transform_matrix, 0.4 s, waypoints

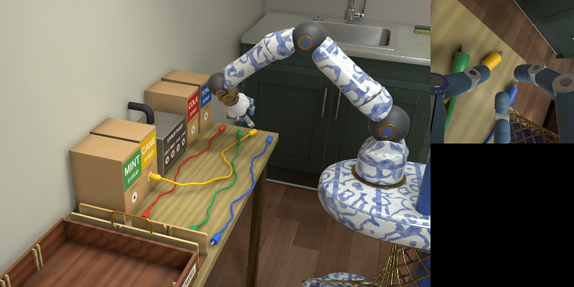R 514 -216 84, -27 -64 -72, -94 2 34, 31, tips 0 -24 146, 20 12 146, -20 11 146. Camera 213 1365 838, 23 -85 -47, -96 -27 2
matrix: 0.201 -0.941 -0.272 0.514 -0.771 0.020 -0.637 -0.216 0.604 0.337 -0.722 0.084; gripper: 0.031; thumb: 0.000 -0.024 0.146; index: 0.020 0.012 0.146; middle: -0.020 0.011 0.146

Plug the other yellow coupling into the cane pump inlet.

matrix: 0.112 -0.968 -0.223 0.497 -0.712 0.078 -0.698 -0.249 0.693 0.238 -0.680 0.040; index: 0.020 0.011 0.146
